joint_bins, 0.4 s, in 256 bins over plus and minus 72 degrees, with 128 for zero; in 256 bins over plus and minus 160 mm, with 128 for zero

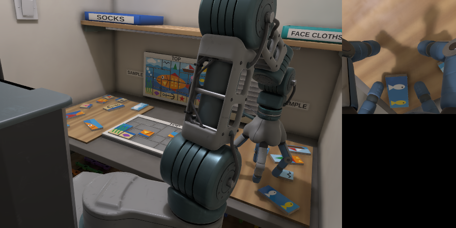R joints 74 -61 4 122 0 53 67, 405 -229 58, 1 0 -100, 17 -98 0, 84, tips 0 -51 157, 51 0 157, 0 51 158, -51 0 157. Torso joints 538. Base. Camera -268 -282 455, 83 42 -37, 47 -88 6

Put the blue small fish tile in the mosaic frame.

141 135 129 131 128 124 103 133 128 128 128 128 128 128 128 128 128 128 128 128 128 128 128 128
